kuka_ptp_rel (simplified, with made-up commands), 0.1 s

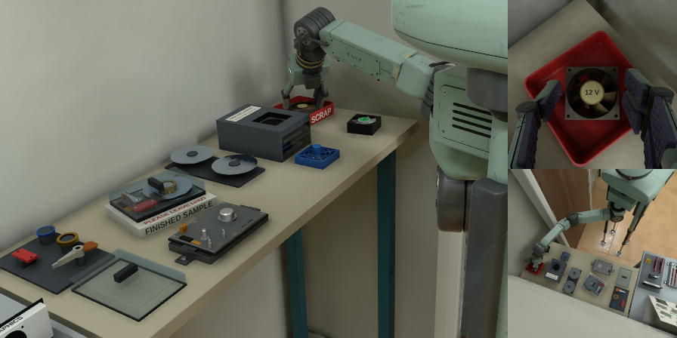R joints 50 88 -73 59 -118 74 30, 961 -300 43, 51 -22 -83, -39 -92 0, 69. Torso joints 617. Base. Camera -213 619 557, 76 -49 -42, -57 -81 -9

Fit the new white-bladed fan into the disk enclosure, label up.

PTP_REL {A1 0.55, A2 0.84, A3 0.20, A4 1.02, A5 0.03, A6 1.32, A7 1.56}
